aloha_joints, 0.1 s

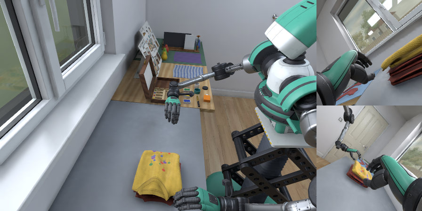R joints 53 39 -60 84 140 -55 -93, 484 1 139, 0 70 -72, -8 71 70, 28, tips 15 26 124, 21 68 125, 4 69 125, -13 69 121, -28 71 109. L joints 60 80 -117 109 -74 -79 150, 444 385 76, 88 8 -47, -47 -4 -88, 26, tips 15 -26 124, 21 -68 125, 4 -67 125, -12 -68 122, -28 -70 109. Torso joints 235. Base. Camera 498 834 783, 7 -83 -56, -99 -11 4
[1.042, 1.404, -2.038, 1.900, -1.291, -1.387, 2.622, 0.28, 0.015, -0.026, 0.124, 0.021, -0.068, 0.125, 0.004, -0.067, 0.125, -0.012, -0.068, 0.122, -0.028, -0.070, 0.109, 0.923, 0.681, -1.045, 1.463, 2.440, -0.962, -1.626, 0.29, 0.015, 0.026, 0.124, 0.021, 0.068, 0.125, 0.004, 0.069, 0.125, -0.013, 0.069, 0.121, -0.028, 0.071, 0.109, 0.235, 0.000, 0.000, 0.000]

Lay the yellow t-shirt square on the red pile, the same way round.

[1.034, 1.440, -2.042, 1.921, -1.313, -1.391, 2.633, 0.27, 0.015, -0.026, 0.124, 0.021, -0.068, 0.125, 0.004, -0.067, 0.125, -0.012, -0.068, 0.122, -0.028, -0.070, 0.109, 0.923, 0.681, -1.045, 1.463, 2.440, -0.963, -1.626, 0.29, 0.015, 0.025, 0.124, 0.021, 0.068, 0.125, 0.004, 0.069, 0.125, -0.013, 0.069, 0.121, -0.027, 0.071, 0.109, 0.235, 0.000, 0.000, 0.000]
